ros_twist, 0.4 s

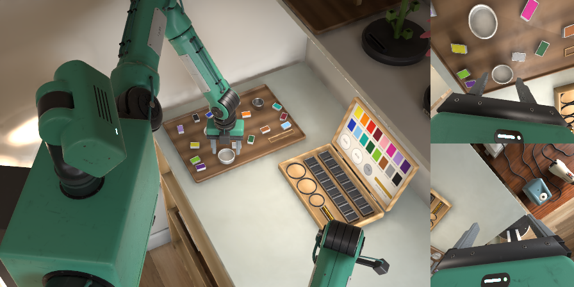R 541 51 237, 0 0 -100, 0 -100 0, 110. L 236 583 50, 0 -1 -100, 100 4 0, 64. Camera 400 -592 1509, -11 63 -77, 99 12 -4

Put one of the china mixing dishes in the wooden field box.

right_twist: {linear: {x: 0.000, y: 0.000, z: 0.000}, angular: {x: 0.00, y: 0.00, z: 0.00}}
right_gripper: {position: 0.110}
left_twist: {linear: {x: -0.002, y: 0.001, z: -0.028}, angular: {x: 0.00, y: 0.00, z: 0.00}}
left_gripper: {position: 0.064}
